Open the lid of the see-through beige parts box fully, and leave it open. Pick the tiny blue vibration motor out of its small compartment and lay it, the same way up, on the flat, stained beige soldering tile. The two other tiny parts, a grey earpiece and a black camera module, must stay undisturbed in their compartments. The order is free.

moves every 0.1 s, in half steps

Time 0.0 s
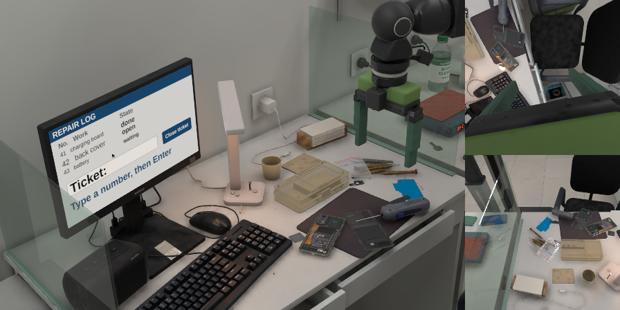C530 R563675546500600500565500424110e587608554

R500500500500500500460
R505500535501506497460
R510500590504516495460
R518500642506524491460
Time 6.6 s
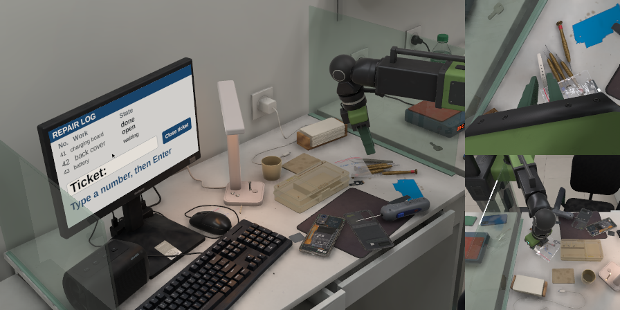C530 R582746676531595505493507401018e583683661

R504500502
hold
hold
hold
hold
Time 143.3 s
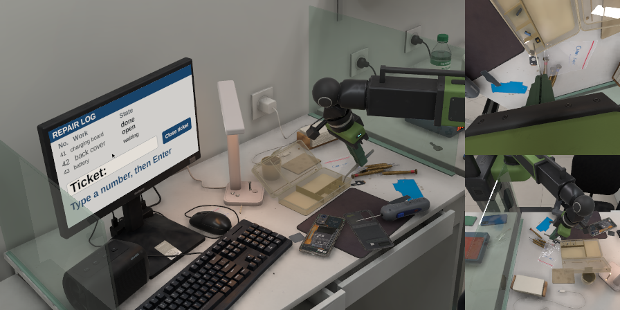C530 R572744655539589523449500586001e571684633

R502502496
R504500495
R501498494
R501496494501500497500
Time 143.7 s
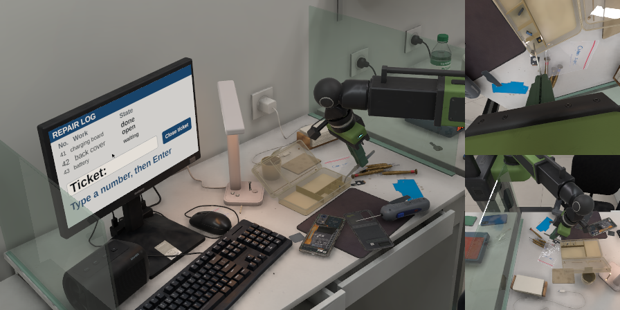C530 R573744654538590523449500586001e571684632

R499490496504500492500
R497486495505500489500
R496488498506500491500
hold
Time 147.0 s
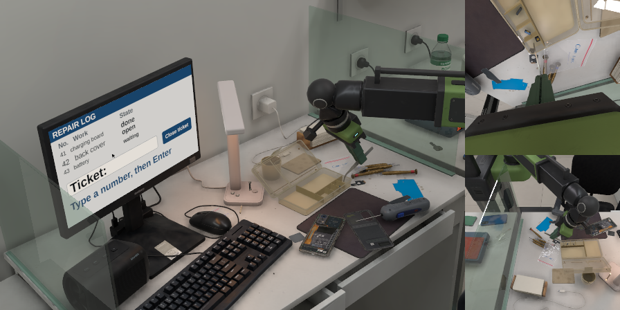C530 R572742655543587525449500586001e567684632

R495510513497500507500
R495514513495500511500
R499516510493500512500
R501514504493500512500
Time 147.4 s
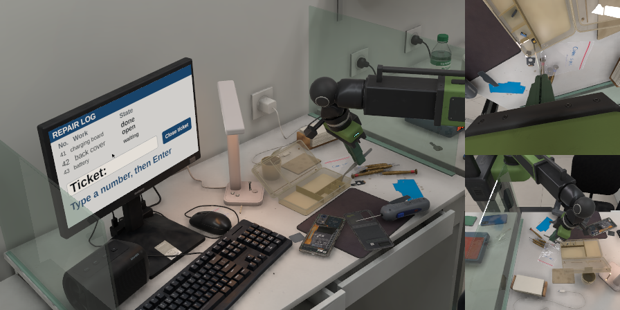C530 R571744657539589523449500586001e569684634

R502510503494500509500
hold
R501504502498500504500
hold
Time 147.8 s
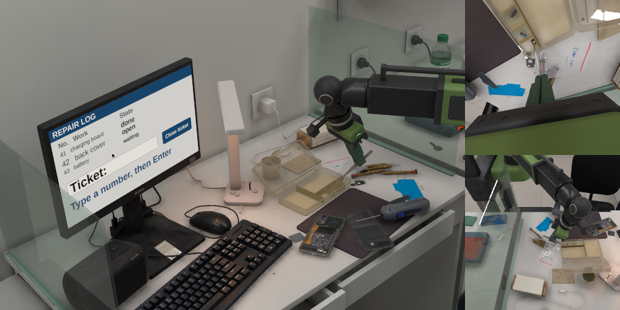C530 R572745657536591521449500586001e572684636

hold
hold
hold
hold
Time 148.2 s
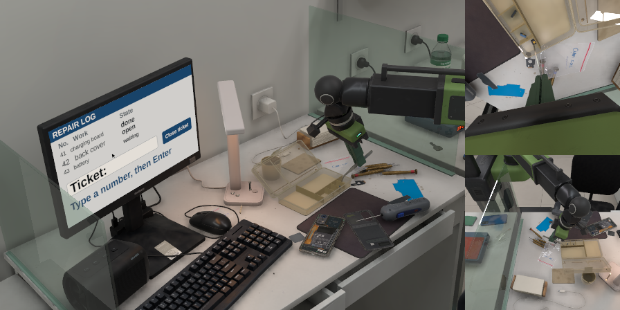C530 R572745657535591521449500586001e572684636

hold
R501500497
R502500496
R504500495
R506498494
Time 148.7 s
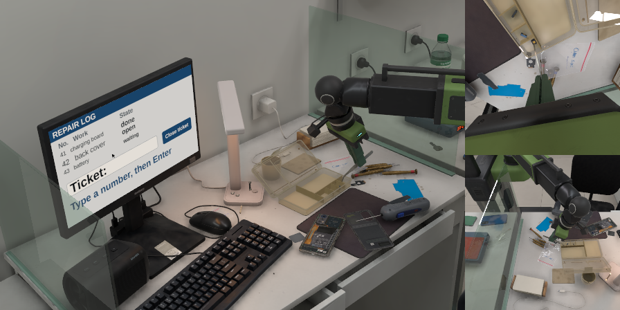C530 R572745657535591521449500586001e572684635

R506498494
R506498494
R504498495
R502494496502500496500
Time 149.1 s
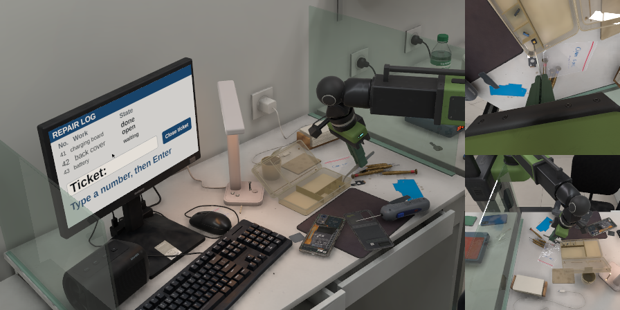C530 R573745656535591521449500586001e573684635

R498488497504500492500
R495482496507500486500
R492480496509500484500
R495484496508500487500
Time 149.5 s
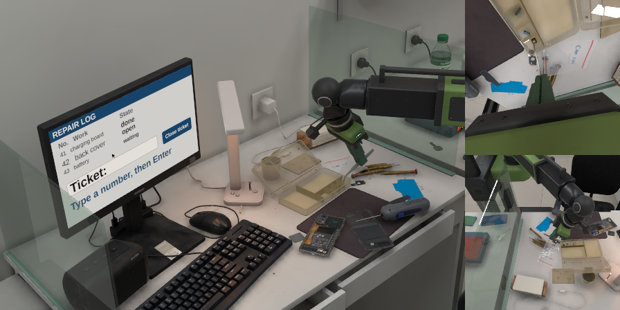C530 R572743655540589524449500586001e569684633

hold
R500496500502500496500
R500498500
hold
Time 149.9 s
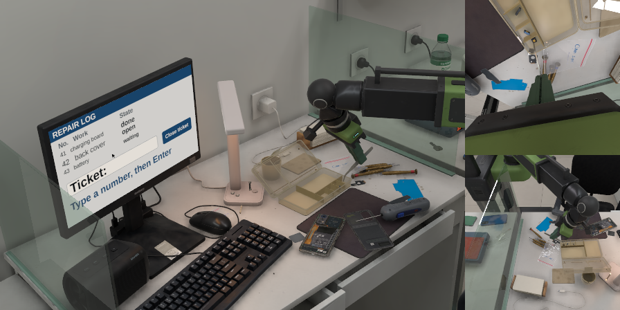C530 R572742655543587526449500586001e567684632

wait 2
R500490500e500492500
R500478500e500480500
R500468500e500468500
R500470500e500470500
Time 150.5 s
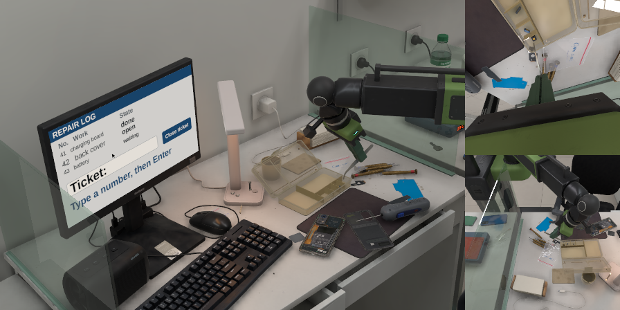C530 R572739655543587526449500586001e567681632

hold
hold
hold
hold
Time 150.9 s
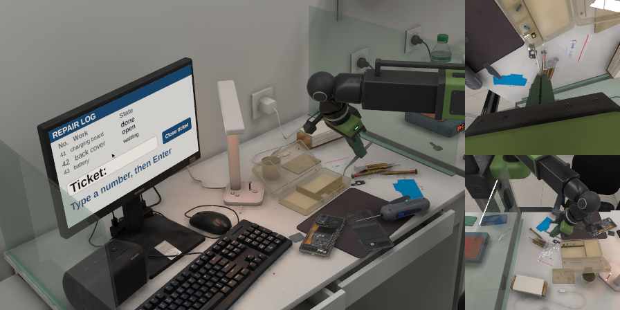C530 R572737655543587526449500586001e567679632

R493502504498484501500
R484504508498468501500
R476504511498454501500
R472502512498446501500
